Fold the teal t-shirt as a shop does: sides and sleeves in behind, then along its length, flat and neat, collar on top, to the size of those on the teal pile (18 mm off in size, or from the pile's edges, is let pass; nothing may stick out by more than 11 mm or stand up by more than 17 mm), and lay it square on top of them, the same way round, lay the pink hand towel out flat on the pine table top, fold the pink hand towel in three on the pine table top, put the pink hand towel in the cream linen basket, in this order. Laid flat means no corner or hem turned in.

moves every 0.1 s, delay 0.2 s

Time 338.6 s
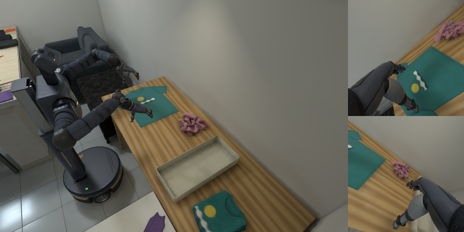C544 R451702461500600500589500546096t515488623i521606624m504606625r487607622l472604602e382661384 L418703565500600500411500454096t515512623i521394624m504394625r487393622l472396602e345674614

hold
R501500496500501500500
R504501489500503500500
R508502480500505499500
R511503472500508498500
R513503467500509498500e491516491
R515504463499510499500e487502493
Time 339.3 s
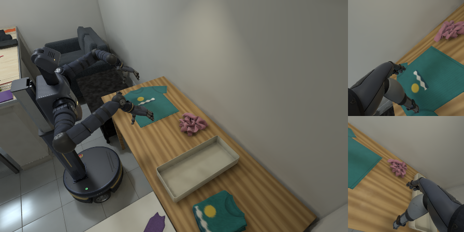C544 R454703454501600500591499541096t515488623i521606624m504606625r487607622l472604602e381665382 L418703565500600500411500454096t515512623i521394624m504394625r487393622l472396602e345674614

R515504460499511499500e484491495
R515503460499511498500
R515503460499511498500
R516504460499511498500
R516504460499511498500
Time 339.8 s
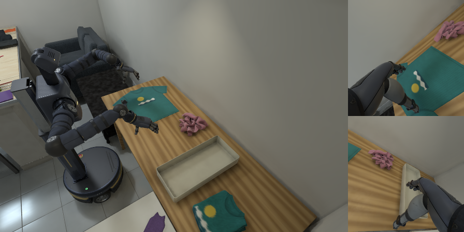C544 R462705433504600499597496522096t515488623i521606624m504606625r487607622l472604602e374666378 L417703565500600500411500454096t515512623i521394624m504394625r487393622l472396602e345674614

R516504461500511498500
R516503461500511498500
R516504460499511498500
R516504460499511498500
R516504461500511498500
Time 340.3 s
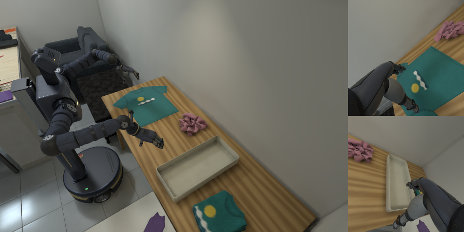C544 R472707411507600498600493501096t515488623i521606624m504606625r487607622l472604602e371664378 L418703565500600500411500454096t515512623i521394624m504394625r487393622l472396602e345674614

R516504461500511498500
R516504460499511498500
R515504461499511498500
R515504461499511498500
R516503460499511498500
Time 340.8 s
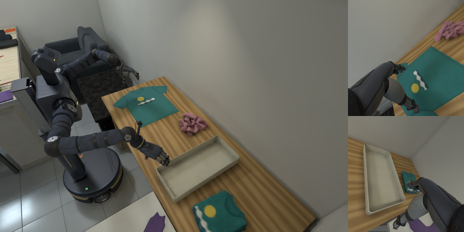C544 R481709389509599496597490480096t515488623i521606624m504606625r487607622l472604602e373666378 L418703565500600500411500454096t515512623i521394624m504394625r487393622l472396602e345674614

R517503461499511498500
R516504463499510498500
R515503466499509498500
R513502466499509497500
R511504467499509498500
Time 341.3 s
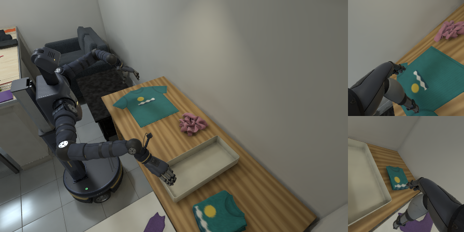C544 R490711367512599493591487461096t515488623i521606624m504606625r487607622l472604602e381676380 L418703565500600500411500454096t515512623i521394624m504394625r487393622l472396602e345674614

R512504470499509499500e536544527
R514504473500508499500e535518528
R513501472499508498500e532499525
R511500474498508498500e528490524
R509500479498506499500
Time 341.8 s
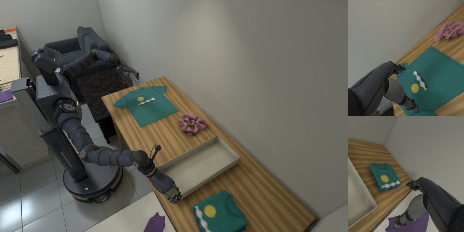C544 R497714349513599492583485447096t515488623i521606624m504606625r487607622l472604602e397696390 L418703565500600500411500454096t515512623i521394624m504394625r487393622l472396602e345674614

R507499486498504499500
hold
hold
hold
R500499499500500500500
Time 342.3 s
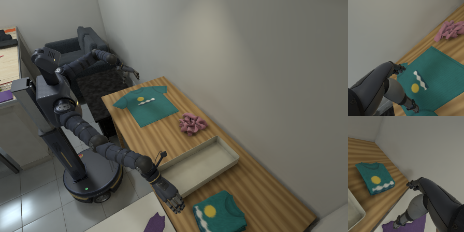C544 R501714342514598490578483440096t515488623i521606624m504606625r487607622l472604602e407689400 L418703565500600500411500454096t515512623i521394624m504394625r487393622l472396602e345674614

hold
hold
hold
R498499507500499500500t500507501i500493501m500492500r500493500l500495503 Lt500493501i500507501m500508500r500508500l500505503
R497499515500497500500t500512501i500488501m500488500r500488500l500491505 L500500501t500489501i500512501m500512500r500512500l500509505
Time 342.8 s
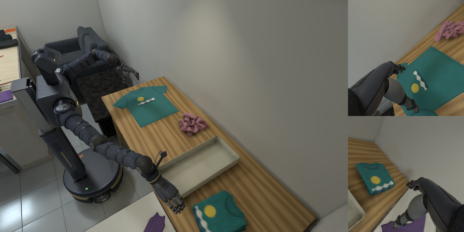C544 R501714341514599490578483440096t515488623i521606624m504606625r487607622l472604602e408689400 L418703565500600500411500454096t515512623i521394624m504394625r487393622l472396602e345674614

R496500523500496501500t500512501i500487501m500488500r500488500l500491504 L500500502t500488501i500513501m500512500r500512500l500509504
R495500530501495501500t500512500i500489500m500488500r500488500l501490504 L500500503t500488500i500511500m500512500r500512500l501510504
R494500537501493501500t500512500i500489500m500488500r500488500l501492503 L500500503t500488500i500511500m500512500r500512500l501508503
R493500541501492501500t500506500i500498500m500499500r500494500 L501500504500499500500t500494500i500502500m500502500r500506500
R493501542501492502500t501519499i500491500m500495500r500495500l500495501 L501501505t501482499i500509500m500505500r500505500l500505501
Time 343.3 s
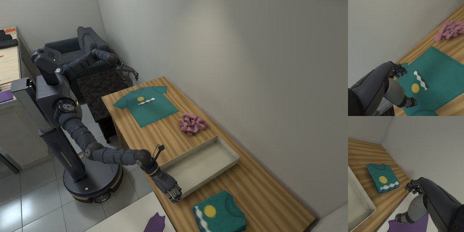C544 R499714353513599490583483446071t515504624i521589626m504590625r488590622l472592608e401698394 L418703566500600500411500453071t515496624i521411626m504410625r488410622l472408608e344674614

R493501542501492502500t500503500i500498500m500498500l500496500e487502490 L501501505t500497500i500502500m500501500r500502500l500504500
R494501541502493501500t501514498i500491499m500493499 L502502506t500485498i500509499m500507499
R494501541502493501500t499493500i500501500m500498500 L501502506t499506500i500499500m500502500
R495502541501492502500i500502500 L501502506
R495502541501492502500 L502501507500499500500
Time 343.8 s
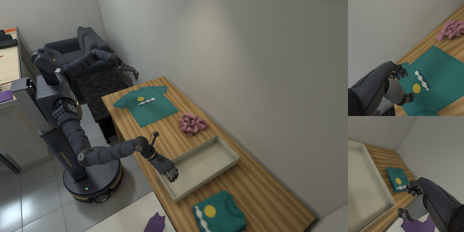C544 R495715376512599493590486458047t516519624i521579625m504583625r488584622l473585609e393701388 L419704568500600500412500453047t515481624i521421625m504417625r488416622l473415609e344675615

R495502541501492501500t500497500 L503502509
R496503541501492501500 L502502509
R496503541501493502500 L502502509
R496502540501493502500 L502503509
R497503540501492501500 L502503509
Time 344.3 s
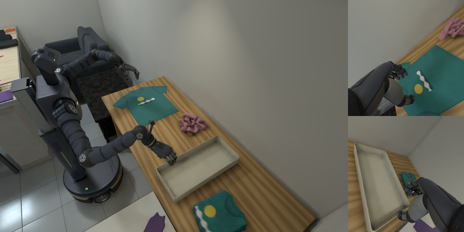C544 R492717399511599495595488472057t515511624i521583625m504583625r488584622l473585609e393705389 L420705573500600500412500452057t515489624i521418626m504417625r488416622l473415609e342676616

R497503540501492501500 L502503510
R497504541501492502500 L503503510500499500500
R497504541501493502500 L503503510
R497504540501493501500 L503503511
R498504539500492501500 L502503511
